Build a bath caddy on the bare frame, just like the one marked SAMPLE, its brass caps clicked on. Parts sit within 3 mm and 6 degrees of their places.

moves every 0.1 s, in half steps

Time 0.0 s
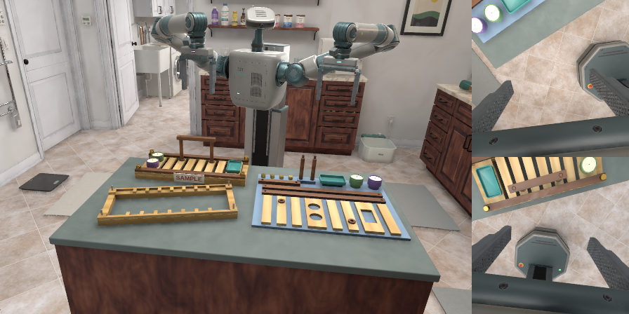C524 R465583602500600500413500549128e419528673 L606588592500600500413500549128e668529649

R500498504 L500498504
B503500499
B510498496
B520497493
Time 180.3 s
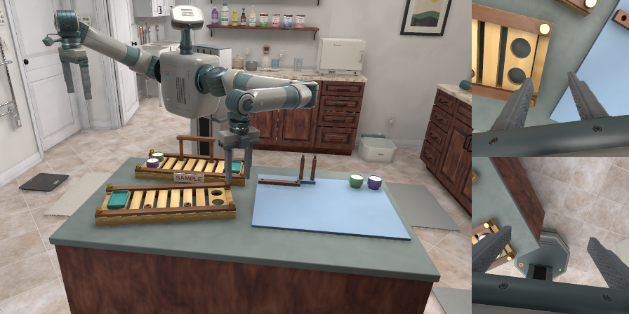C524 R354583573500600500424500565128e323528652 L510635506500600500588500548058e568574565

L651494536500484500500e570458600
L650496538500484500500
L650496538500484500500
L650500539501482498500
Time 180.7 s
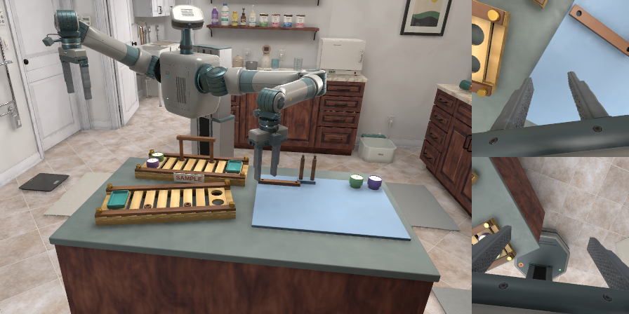C524 R354583573500600500424500565128e323527652 L534635511499600500583501556058e579567582

L650500539501482498500
L649500541501482498500
L648498543498484499500
L647500545498484499500e527488578
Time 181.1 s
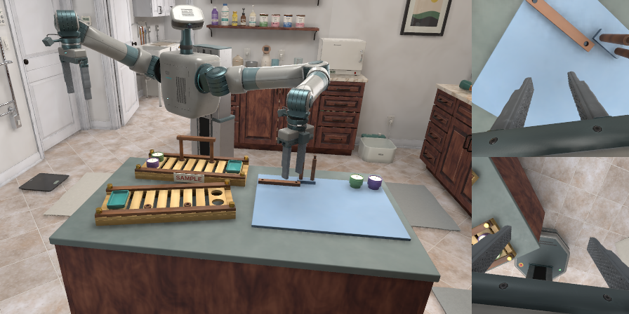C524 R354583573500600500424500565128e323528652 L558635517500600500577500564058e585561596

L647500547498484499500
L647502547500484500500
L646504549501484498500
L645506551501484498500
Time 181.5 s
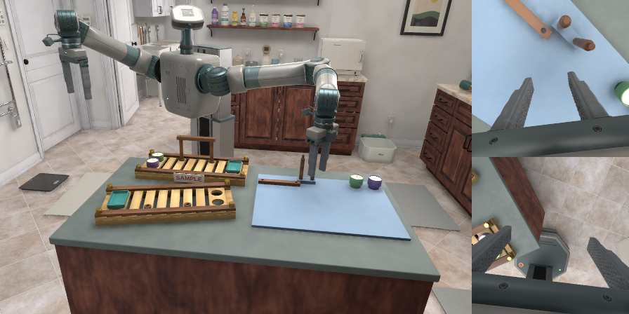C524 R354583573500600500424500565128e323528652 L581636524499600500571500570058e588560608

L645506553501482498500
L645508553499482497500
L643510552499482497500
L637514552499484497500
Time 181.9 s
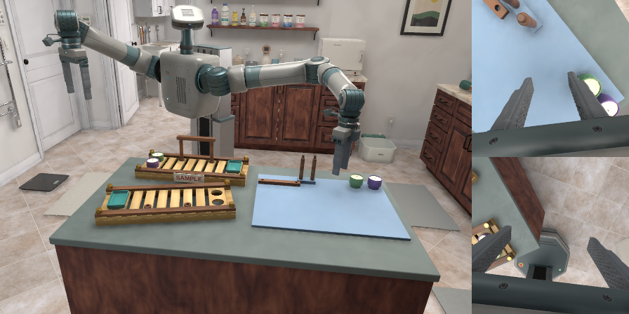C524 R354583573500600500424500565128e323528652 L604638532500600500564500577058e590560615

L625518549501486498500
L600522541
L572524530501494498500
L540518519
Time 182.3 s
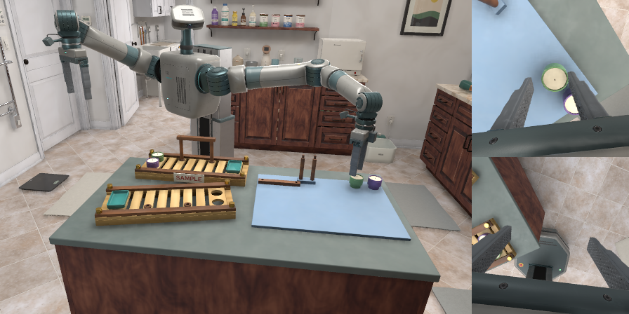C524 R354583573500600500424500565128e323528652 L620642538500600500560500580058e591563617

hold
hold
L503498503
hold
hold
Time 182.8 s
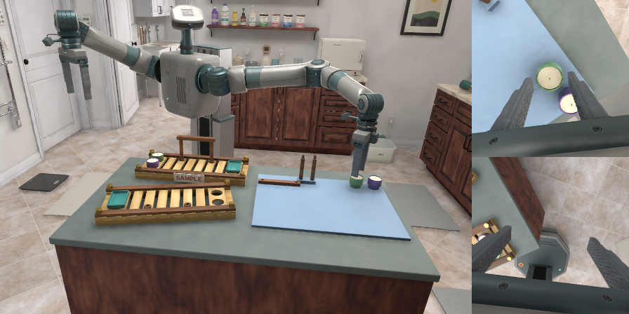C524 R354583573500600500424500565128e323528652 L621643539500600500560500580058e591564618

L499514502
L500530500
L498542499
L499542502
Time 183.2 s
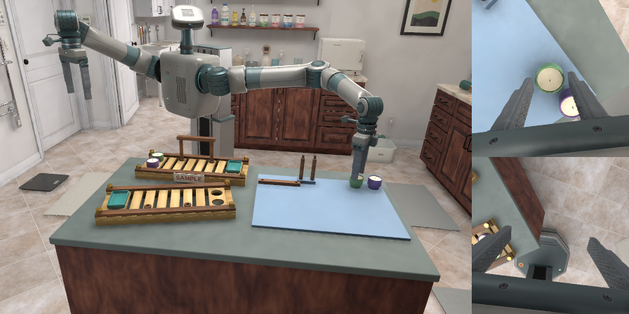C524 R354583573500600500424500565128e323528652 L621647538500600500560499580058e591565617

L499532502
hold
L499506502
hold
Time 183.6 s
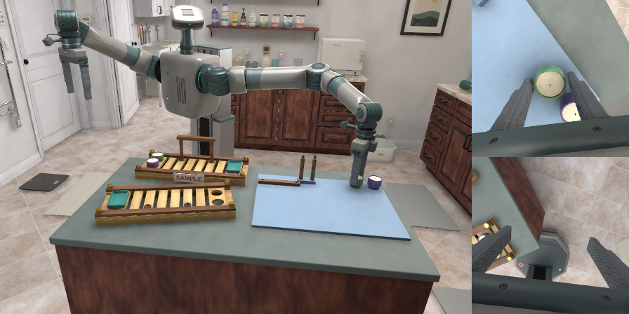C524 R354583573500600500424500565128e323528652 L621651538500600500560499580058e591567617

hold
L499498504499500502480
hold
hold
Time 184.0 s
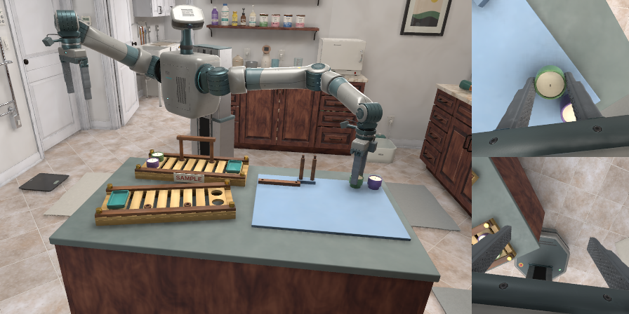C524 R354583573500600500424500565128e323528652 L621651538500600500560500580049e591567617

hold
L499496502
L492482499
L477464494500502500500
L444454484498508499500
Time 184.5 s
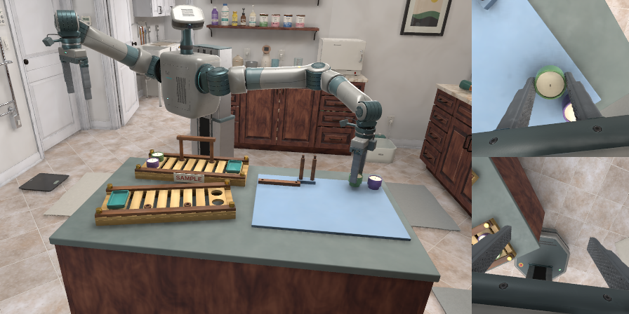C524 R354583573500600500424500565128e323528652 L620649538500600500560500580048e591566617

L410450474498516499500
L379456465500522500500
L364464459500526500500
L356472456502526501500
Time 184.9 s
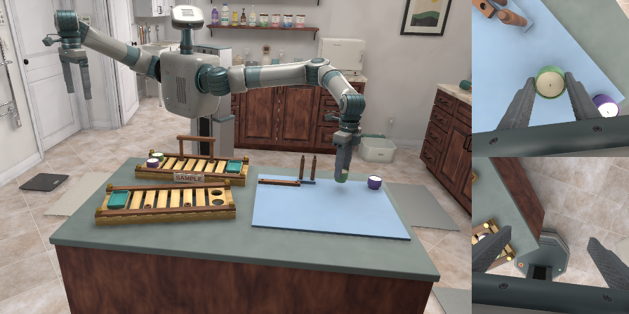C524 R354583573500600500424500565128e323528652 L604642533501600500568500574048e590562616

L354478456501526503500e492502459
L354482456499526502500
L354484456499526502500
L352486457499526502500
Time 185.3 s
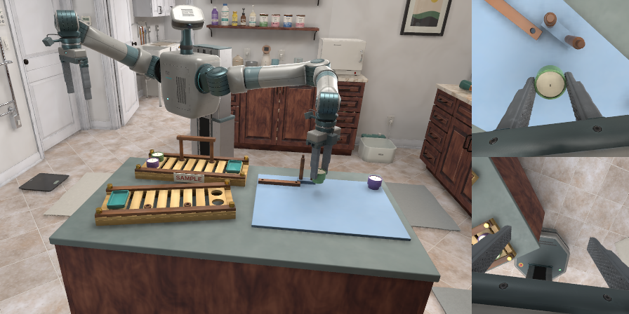C524 R354583573500600500424500565128e323528652 L578639524501600500579499562048e589562610

L352486457499526502500
L353490455499528502500
L353490455499528502500
L353494455500528500500
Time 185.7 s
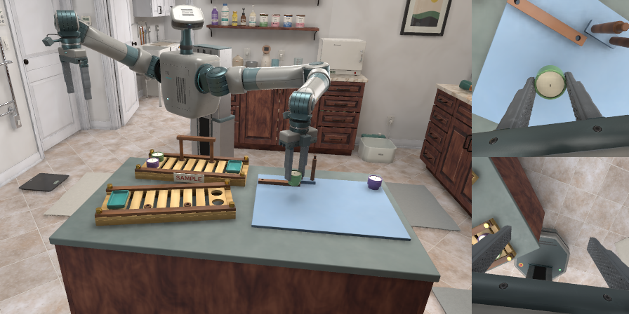C524 R354583573500600500424500565128e323528652 L555638516500600500587500549048e586563598

L353494455500526500500e460530400
L353496455500526500500e456540399
L354498456499526502500
L353500455499526502500
